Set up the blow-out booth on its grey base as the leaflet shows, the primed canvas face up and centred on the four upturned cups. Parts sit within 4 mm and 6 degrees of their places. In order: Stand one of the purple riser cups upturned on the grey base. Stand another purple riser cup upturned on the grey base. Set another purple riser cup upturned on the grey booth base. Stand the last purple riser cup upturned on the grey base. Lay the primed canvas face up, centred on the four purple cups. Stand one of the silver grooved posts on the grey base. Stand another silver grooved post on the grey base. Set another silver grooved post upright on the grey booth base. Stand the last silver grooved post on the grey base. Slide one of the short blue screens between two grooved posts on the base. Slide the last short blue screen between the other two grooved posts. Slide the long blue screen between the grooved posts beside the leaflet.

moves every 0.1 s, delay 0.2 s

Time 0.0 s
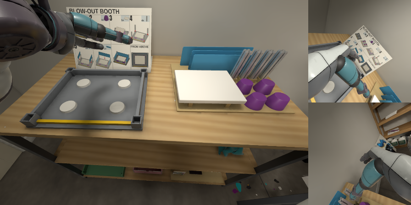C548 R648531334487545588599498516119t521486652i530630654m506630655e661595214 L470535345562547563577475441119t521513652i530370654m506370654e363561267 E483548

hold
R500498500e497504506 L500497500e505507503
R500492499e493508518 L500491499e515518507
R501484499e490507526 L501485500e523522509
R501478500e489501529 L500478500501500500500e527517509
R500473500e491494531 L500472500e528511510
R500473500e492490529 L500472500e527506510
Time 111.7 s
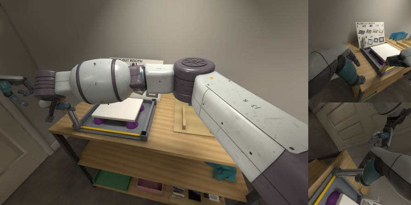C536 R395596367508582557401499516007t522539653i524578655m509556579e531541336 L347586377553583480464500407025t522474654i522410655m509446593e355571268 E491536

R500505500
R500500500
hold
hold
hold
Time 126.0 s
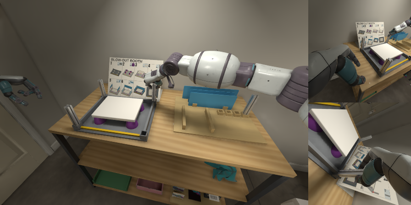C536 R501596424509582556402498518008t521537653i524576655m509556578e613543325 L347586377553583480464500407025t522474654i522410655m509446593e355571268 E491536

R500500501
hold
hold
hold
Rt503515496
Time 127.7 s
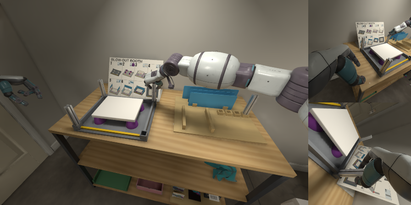C536 R501596424509582556402498518021t521529653i522586655m509555581e613543325 L347586377553583480464500407025t522474654i522410655m509446593e355571268 E491536

Rt501500500i500501500m500500508
R499498499m500500503
R499490496t500501500m500500503
R499480492m500500502
R500473488
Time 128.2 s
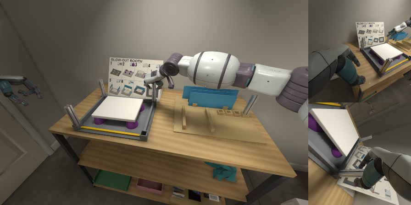C536 R501594423509582556402498518025t521527653i522590655m509554591e614543324 L347586377553583480464500407025t522474654i522410655m509446593e355571268 E491536

R504471486500502500500t500501500i500498500
R520474488499507500500t500503500i500497500e518485489
R537478490499513500500t501507499i501492499m500500498e525484484
R548483491500516500500t500501500i500498500m500500501
R552487490500517499500i500501500m500500501
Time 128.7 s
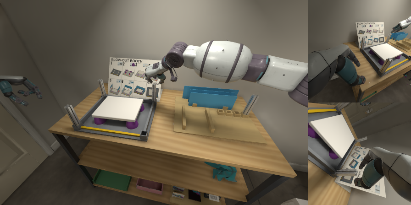C536 R509581418514582555404498528020t522530653i522586655m509554592e621536320 L348587377553583480464500407025t522474654i522410655m509446593e355571268 E491536

R553493491499518499500
R552495491499519499500e525495480
R552498491499519499500e525496479
R553498491500519499500e522497480
R554501491500519499500
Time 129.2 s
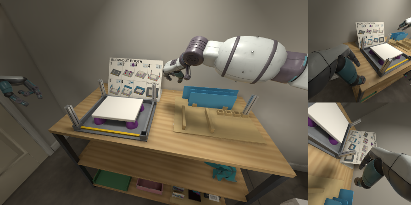C536 R537577412532582547418499557021t521529653i523587655m509554593e636534309 L348586377553583480464500407025t522474654i522410655m509446593e355571268 E491536

R554500492499519499500
R554502491499519499500
R553500492499520499500e518499481
R553500492499520499500e515498483
R553499492499519499500e513499484
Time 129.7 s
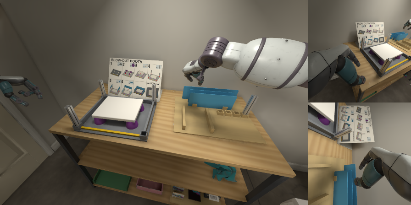C536 R566577407546582533442500582021t521529653i523587655m509554593e647535298 L347586377553583480464500407025t522474654i522410655m509446593e355571268 E491536

R554498492500519499500e513498483
R555500492500519499500
R554501492499519499500
R554501493499519498500
R554501493499519498500
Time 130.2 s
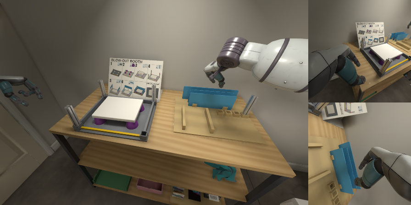C536 R595578402555582514474501596021t521529653i523587655m509554593e654536288 L347587377553583480464500407025t522474654i522410655m509446593e355571268 E491536

R554503492500518499500e508500488
R552507492500516499500e509500486
R549511493499514499500e508503487
R545515494499512499500e508505487
R541518494500510499500e507505488
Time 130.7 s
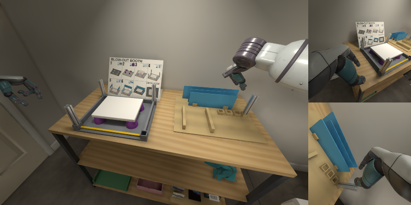C536 R623579397558582496504502600021t521529653i523587655m509554593e659536280 L348586377553583480464500407025t522474654i522410655m509446593e355571268 E491536

R532518495500507499500
R522512497500505499500
R511507498
hold
hold
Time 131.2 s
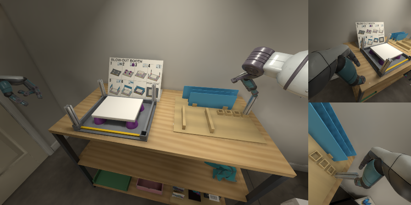C536 R638587394557581489517502599021t521529653i523587655m509554593e662539276 L347586377553583480464500407025t522474654i522410655m509446593e355571268 E491536

hold
R504507499
R508515499
R510519498
R510519498t500501500i500499500
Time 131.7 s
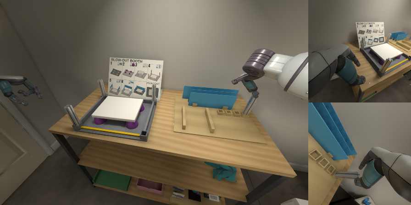C536 R639590394558581489517502599021t521529653i523587655m509554593e663540275 L348586377553583480464500407025t522474654i522410655m509446593e355571268 E491536

R509516498t500505500i500495500
R507511498501500500500t500508500i501492500
R504506499t500510500i501490500
Rt500510500i501489500
Rt500499500i500499500
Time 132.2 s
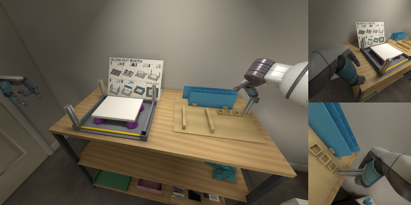C536 R643597393558581489517501599009t521537653i523579655m509554593e664541272 L347586377553583480464500407025t522474654i522410655m509446593e355571268 E491536

Rt501504498i501494498m500500498
Rt501510496i502489496m500499496
Rt501514496i502487496
Ri502488496m500500496
Rt501515496i502486496m500500496
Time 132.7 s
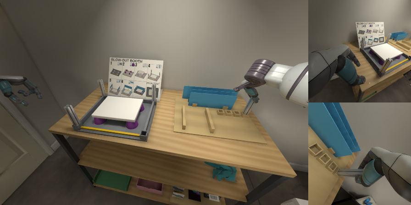C536 R643597393558581489517501599007t522538653i524577655m509553589e664541272 L347586377553583480464500407025t522474654i522410655m509446593e355571268 E491536

Rm500500496
Rm500500496
R500498500
R500490500m500500496
R500480500
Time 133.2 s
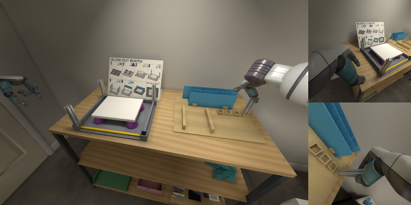C536 R643596393558581489517501599007t522538653i524577655m509554583e664541272 L347586377553583480464500407025t522474654i522410655m509446593e355571268 E491536

R498472498
R495466497500499500500m500501498e501492498
R487460493500496500500e501489498
R477457490500494500500e501488498
R463470486499490500500t502514496m500501499
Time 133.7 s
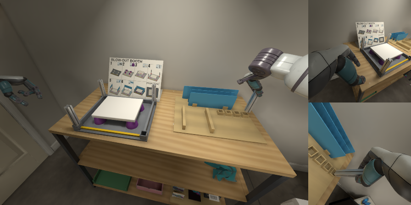C536 R641582392558581491514501599007t521538653i524577655m509555580e664538271 L347586377553583480464500407025t522474654i522410655m509446593e355571268 E491536

R451486485499486501500
R445497484500484500500
R444500485500484500500
R444501485500484501500
R443500485500484501500e497497507
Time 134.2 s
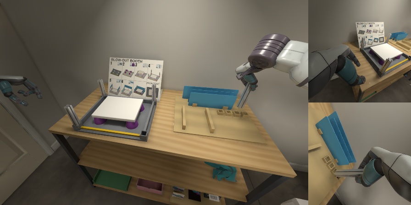C536 R614573384558581507487501599008t521538653i524577655m509556579e665537270 L347586377553583480464500407025t522474654i522410655m509446593e355571268 E491536

R443500484500484501500e496495508
R443500484499484501500e496495510
R444501484499484501500
R444501485500484500500
R444500485500483501500
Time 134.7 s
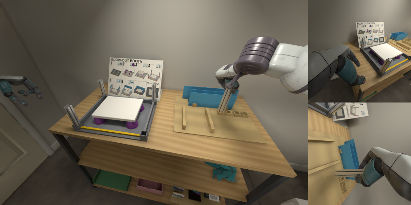C536 R587573377554581522461500592008t521538653i524577655m509556579e662535275 L348586377553583480464500407025t522474654i522410655m509446593e355571268 E491536

R444501484500483501500e490497517
R445500484500484501500e488495519
R445500484500484501500e486495521
R445501484499484501500e484498523
R445501484499483501500e483496523
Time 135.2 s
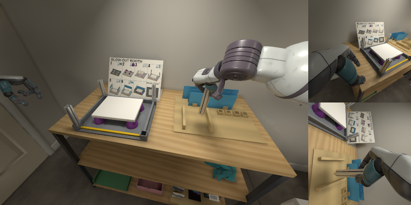C536 R555573368544581539434500575008t521538653i524577655m509556579e656533285 L347586377552583480464500407025t522474654i522410655m509446593e355571268 E491536

R444500485500483501500e481497525
R445499485500484500500e479497527
R445501484500484500500e478497527
R445499484500483501500e477495525
R446501483499483501500e476497525
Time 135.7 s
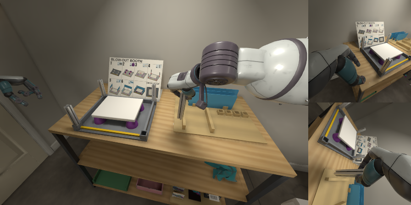C536 R528573361532581549416500555007t521538653i524577655m509556579e645532299 L348586377553583480464500407025t522474654i522410655m509446593e355571268 E491536

R446500484500484501500e471497527
R447502485500484501500e470498526
R449506486500485500500e471500525
R457512489500487501500
R466523490499489501500
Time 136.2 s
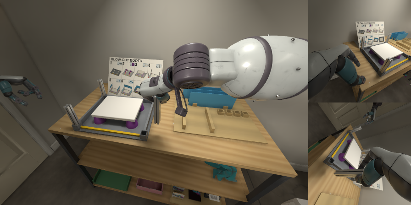C536 R500574353517581556404500528007t521538653i524577655m509556579e630530313 L348586377553583480464500407025t522474654i522410655m509446593e355571268 E491536

R478526493500492501500
R487521496500496501500
R495513498500498500500
R499504499500499500500
R500500500
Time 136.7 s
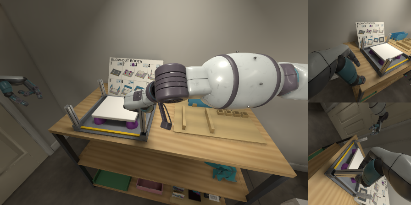C536 R488585350510582557401500517007t521538653i524577655m509556579e623536319 L347587377552583480464500407025t522474654i522410655m509446593e355571268 E491536

hold
hold
R500502500
R501505500500501501500
R501506500
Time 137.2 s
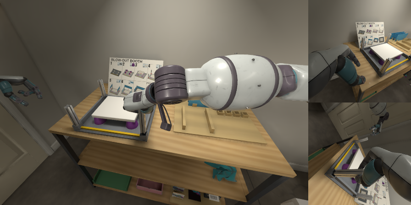C536 R488585350509582557401500517007t521538653i524577655m509556579e623537319 L347586377553583480464500407025t522474654i522410655m509446593e355571268 E491536

R501506500
R500505500500501500500
R500505500e498500501
R499505500t503514497e499499501
R500506500
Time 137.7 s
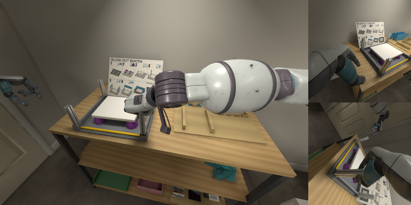C536 R488588350510582557402499518007t521538653i524577655m509556579e623538319 L348586377553583480464500407025t522474654i522410655m509446593e355571268 E491536

R500505500
R500506500
R500506500
R500506500
R500506500
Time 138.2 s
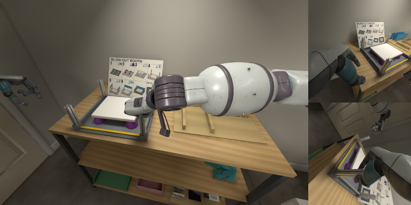C536 R488591350510582557402499518007t522538653i524577655m509556579e623540319 L347586377553583480464500407025t522474654i522410655m509446593e355571268 E491536

R500505500
R500505500
R500505500
R500506500
R500506500
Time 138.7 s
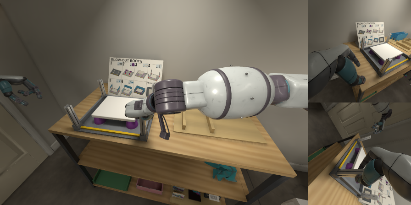C536 R488594350510582557402499518007t522538653i524577655m509556579e623542319 L347586377553583480464500407025t522474654i522410655m509446593e355571268 E491536

R500506500
R500505500
hold
R500499501
R500499501
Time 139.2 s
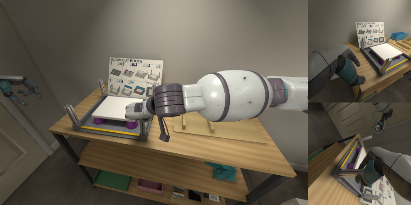C536 R488596350509582557402499518007t521538653i523577655m509556579e623544319 L347586377553583480464500407025t522474654i522410655m509446593e355571268 E491536

hold
hold
hold
hold
Rt501507498i501493498
